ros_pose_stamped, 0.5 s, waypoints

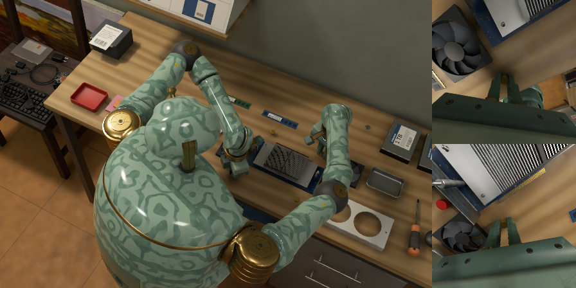R 644 -81 16, 0 0 -100, 6 100 0, 15. L 366 65 17, -1 0 -100, -41 -91 0, 15. Base. Camera -265 -467 1419, 40 39 -83, 73 -69 2
right_pose: {position: {x: 0.6438, y: -0.0812, z: 0.0164}, orientation: {x: 0.028, y: 1.000, z: 0.001, w: 0.000}}
right_gripper: {position: 0.0148}
left_pose: {position: {x: 0.3660, y: 0.0652, z: 0.0166}, orientation: {x: 0.978, y: -0.209, z: -0.003, w: 0.000}}
left_gripper: {position: 0.0148}
base: {forward: 0.0000, left: 0.0000, turn_left: 0.000}

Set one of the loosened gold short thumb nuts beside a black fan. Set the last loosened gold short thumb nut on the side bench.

right_pose: {position: {x: 0.6438, y: -0.0812, z: 0.0144}, orientation: {x: 0.026, y: 1.000, z: 0.002, w: 0.000}}
right_gripper: {position: 0.0248}
left_pose: {position: {x: 0.3660, y: 0.0652, z: 0.0166}, orientation: {x: 0.978, y: -0.207, z: -0.004, w: 0.001}}
left_gripper: {position: 0.0478}
base: {forward: -0.0011, left: 0.0004, turn_left: 0.000}
